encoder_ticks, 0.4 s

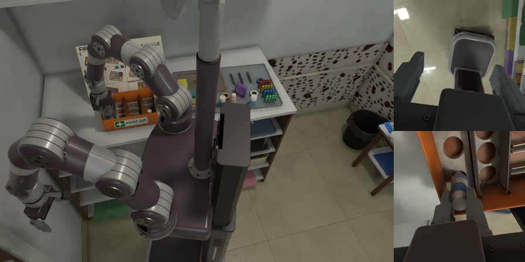R joints 26 38 35 82 0 25 45, 424 -364 102, -1 0 -100, -94 -33 1, 20. L joints -2 23 20 108 0 29 2, 419 179 212, 0 0 -100, 0 -100 0, 94. Torso joints 816. Base. Camera -78 499 1168, 5 -60 -80, -99 -11 2
2341,2479,2447,2987,2047,2332,2558,20,2031,2311,2276,3276,2047,2376,2066,94,816,0,0,2048

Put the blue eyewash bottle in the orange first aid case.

2341,2484,2449,2983,2047,2326,2558,10,2031,2312,2276,3276,2047,2377,2067,94,816,0,0,2048
